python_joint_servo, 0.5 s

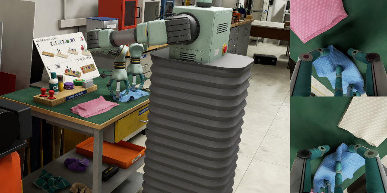R joints 72 42 -97 106 -135 90 40, 452 -206 817, 0 0 -100, -100 0 0, 54, tips 0 -36 146, 31 17 146, -30 17 146. L joints 77 5 -105 86 -128 88 59, 451 -44 818, 0 1 -100, 100 0 0, 56, tips 0 35 146, 31 -18 146, -32 -18 147. Torso joints 402. Base. Camera -470 1428 1382, 44 -85 -31, -88 -48 6
right.servo_j([1.263, 0.734, -1.700, 1.843, -2.356, 1.569, 0.705])
right.gripper.move(0.054)
right.move_thumb(0.000, -0.036, 0.146)
right.move_index(0.031, 0.017, 0.146)
right.move_middle(-0.030, 0.017, 0.146)
left.servo_j([1.352, 0.080, -1.829, 1.508, -2.233, 1.537, 1.035])
left.gripper.move(0.056)
left.move_thumb(0.000, 0.035, 0.146)
left.move_index(0.031, -0.018, 0.146)
left.move_middle(-0.032, -0.018, 0.147)
torso.move(0.402)
base.move(0.000, 0.000, 0.000)

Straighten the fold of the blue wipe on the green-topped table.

right.servo_j([1.256, 0.743, -1.706, 1.876, -2.375, 1.574, 0.731])
right.move_index(0.031, 0.018, 0.146)
right.move_middle(-0.030, 0.017, 0.147)
left.servo_j([1.352, 0.082, -1.834, 1.520, -2.239, 1.541, 1.046])
left.move_middle(-0.032, -0.019, 0.148)
